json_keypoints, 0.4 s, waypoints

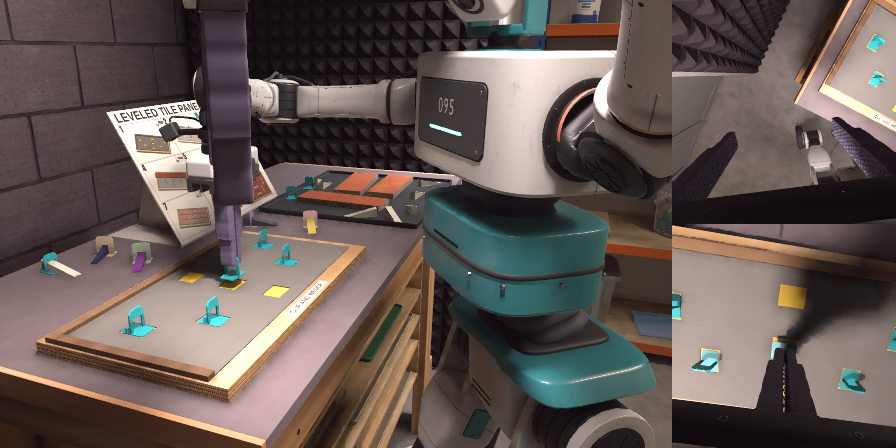R 446 -121 969, 0 0 -100, -58 -82 0, 3. L 458 268 1193, 0 0 -100, 0 -100 0, 128. Base. Camera 475 686 1277, -23 -92 -31, -97 24 -1
{"right": {"points": [446.0, -121.9, 1089.5, 452.6, -112.1, 969.5, 439.3, -130.9, 969.5]}, "left": {"points": [457.6, 267.6, 1312.5, 457.8, 193.5, 1192.5, 457.6, 341.5, 1192.5]}, "base": [0.0, 0.0, 0.000]}

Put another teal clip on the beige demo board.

{"right": {"points": [446.9, -122.1, 1075.9, 452.7, -113.6, 955.9, 440.8, -129.7, 955.9]}, "base": [-0.2, 0.0, 0.000]}
